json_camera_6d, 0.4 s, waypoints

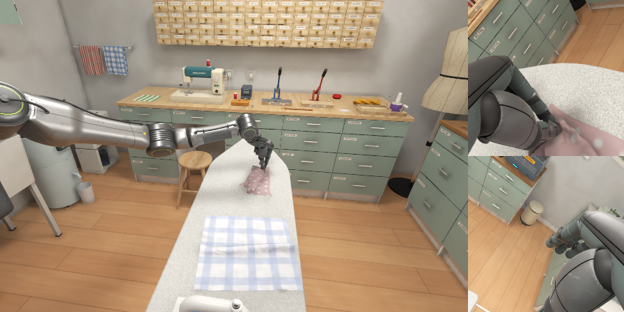R 53 -187 136, -1 88 48, 99 8 -11, 114, tips 18 -13 147, 25 124 148, 5 125 149, -15 125 145, -33 123 122. L 135 43 1085, -1 88 48, -65 36 -67, 0, tips 18 -49 148, 19 -64 150, 8 -54 74, -12 -51 67, -26 -50 61. Camera 1469, 1 -88 -48
{"right": {"position": [0.053, -0.187, 0.136], "rotation": [0.136, -0.475, 0.869, 0.991, 0.077, -0.113], "gripper": 0.114, "thumb": [0.018, -0.013, 0.147], "index": [0.025, 0.124, 0.148], "middle": [0.005, 0.125, 0.149], "ring": [-0.015, 0.125, 0.145], "little": [-0.033, 0.123, 0.122]}, "left": {"position": [0.135, 0.043, 1.085], "rotation": [0.763, 0.319, -0.562, -0.646, 0.361, -0.673], "gripper": 0.000, "thumb": [0.018, -0.049, 0.148], "index": [0.019, -0.064, 0.150], "middle": [0.008, -0.054, 0.074], "ring": [-0.012, -0.051, 0.067], "little": [-0.026, -0.050, 0.061]}}

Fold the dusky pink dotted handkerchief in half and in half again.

{"right": {"position": [0.053, -0.187, 0.136], "rotation": [0.136, -0.476, 0.869, 0.991, 0.075, -0.114], "gripper": 0.114, "thumb": [0.018, -0.013, 0.147], "index": [0.025, 0.124, 0.148], "middle": [0.005, 0.125, 0.149], "ring": [-0.015, 0.125, 0.145], "little": [-0.033, 0.123, 0.122]}, "left": {"position": [0.123, 0.032, 1.080], "rotation": [0.706, 0.431, -0.562, -0.704, 0.346, -0.620], "gripper": 0.000, "thumb": [0.019, -0.065, 0.143], "index": [0.022, -0.046, 0.144], "middle": [0.008, -0.053, 0.075], "ring": [-0.012, -0.051, 0.066], "little": [-0.025, -0.049, 0.062]}}
